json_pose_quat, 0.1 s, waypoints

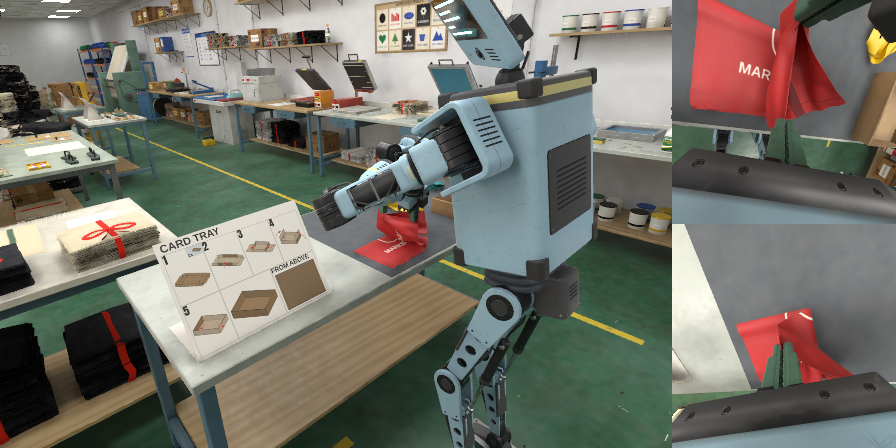R 432 42 933, 2 12 -99, 2 -99 -12, 2. L 295 35 938, 22 -33 -92, 4 -94 35, 2. Base. Camera -513 1046 1474, 71 -58 -40, -65 -76 -5
{"right": {"position": [0.432, 0.042, 0.933], "rotation": [0.061, -0.998, -0.010, -0.008], "gripper": 0.002}, "left": {"position": [0.295, 0.035, 0.938], "rotation": [0.173, 0.979, 0.037, 0.104], "gripper": 0.002}, "base": [0.000, 0.000, 0.000]}

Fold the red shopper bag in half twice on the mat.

{"right": {"position": [0.432, 0.060, 0.917], "rotation": [0.069, -0.997, -0.009, -0.039], "gripper": 0.000}, "left": {"position": [0.293, 0.055, 0.921], "rotation": [0.198, 0.973, 0.039, 0.113], "gripper": 0.004}}
